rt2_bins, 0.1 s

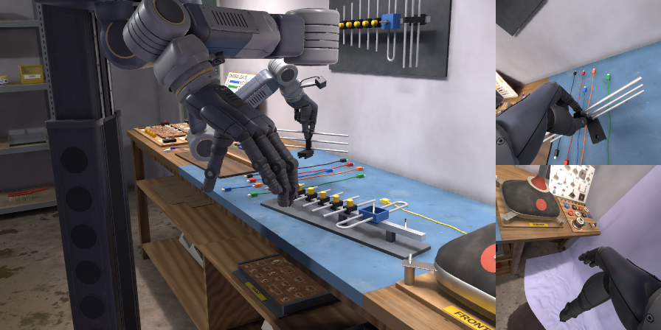R 291 -460 264, 0 0 -100, 94 -34 0, 96, tips 15 -12 123, 21 106 124, 4 106 125, -13 107 122, -28 104 102. L 396 415 169, 3 4 -100, -47 -88 -5, 0, tips 15 -37 125, 16 -57 126, 7 -45 64, -10 -42 57, -22 -42 52. Base. Camera 352 -1076 452, -9 96 -24, 100 9 -4

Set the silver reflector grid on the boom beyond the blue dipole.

0 128 128 128 128 128 128 0 128 128 128 128 128 128 128 128 128 128 128 128 128 128 128 137 114 128 127 127 113 255 128 128 128 128 128 128 128 128 128 128 128 128 128 128 128 128 128 128
